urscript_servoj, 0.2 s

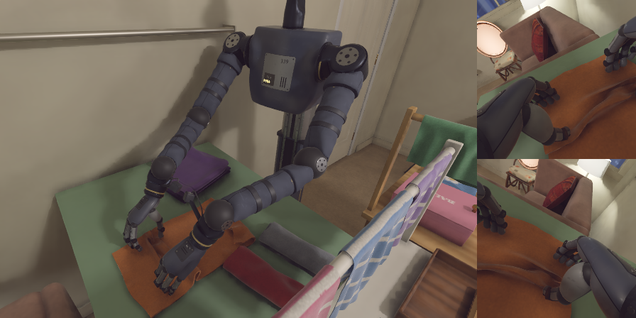R joints 42 3 -42 54 13 -50 48, 686 -35 833, 3 24 -97, 99 -12 0, 54, tips 15 12 124, 21 81 125, 4 81 126, -13 82 122, -28 84 110. L joints 42 7 -28 49 31 -47 11, 698 105 832, -3 -24 -97, -99 12 0, 54, tips 15 -13 124, 21 -81 126, 4 -81 126, -12 -82 122, -28 -84 110. Torso joints 789. Base. Camera 909 486 1441, -66 -54 -53, -65 76 3
servoj([0.7319, 0.0568, -0.7253, 0.9377, 0.2199, -0.8693, 0.8364]) # right
rq_move(111) # right
set_thumb([0.015, 0.012, 0.124]) # right
set_index([0.021, 0.081, 0.125]) # right
set_middle([0.004, 0.081, 0.126]) # right
set_ring([-0.013, 0.082, 0.122]) # right
set_little([-0.028, 0.084, 0.110]) # right
servoj([0.7345, 0.1245, -0.4941, 0.8566, 0.5456, -0.8242, 0.1851]) # left
rq_move(113) # left
set_thumb([0.015, -0.013, 0.124]) # left
set_index([0.021, -0.081, 0.126]) # left
set_middle([0.004, -0.081, 0.126]) # left
set_ring([-0.012, -0.082, 0.122]) # left
set_little([-0.028, -0.084, 0.110]) # left
set_torso([0.789])
set_base([0.000, 0.000, 0.0000])

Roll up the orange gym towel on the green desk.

servoj([0.7324, 0.0551, -0.7255, 0.9318, 0.2193, -0.8652, 0.8361]) # right
rq_move(104) # right
set_thumb([0.015, 0.011, 0.124]) # right
set_index([0.021, 0.083, 0.125]) # right
set_middle([0.004, 0.083, 0.126]) # right
set_ring([-0.013, 0.084, 0.122]) # right
set_little([-0.028, 0.085, 0.110]) # right
servoj([0.7350, 0.1234, -0.4939, 0.8516, 0.5469, -0.8207, 0.1826]) # left
rq_move(105) # left
set_thumb([0.015, -0.011, 0.124]) # left
set_index([0.021, -0.083, 0.126]) # left
set_middle([0.004, -0.083, 0.126]) # left
set_ring([-0.012, -0.083, 0.122]) # left
set_little([-0.028, -0.085, 0.110]) # left
set_base([0.000, 0.000, 0.0003])
